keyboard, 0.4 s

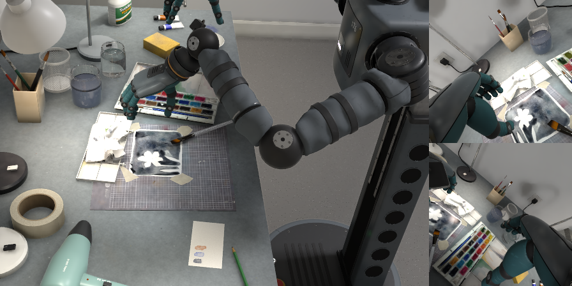R 7 701 1265, 0 100 0, -100 0 -7, 96, tips 15 -12 123, 21 106 124, 4 106 125, -13 107 122, -28 104 102. L -76 814 1059, 1 100 7, 100 0 -7, 57, tips 15 -11 124, 21 -83 125, 4 -83 125, -12 -83 122, -28 -85 109. Camera 956, 5 65 76, 100 -8 0

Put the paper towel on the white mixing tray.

esc
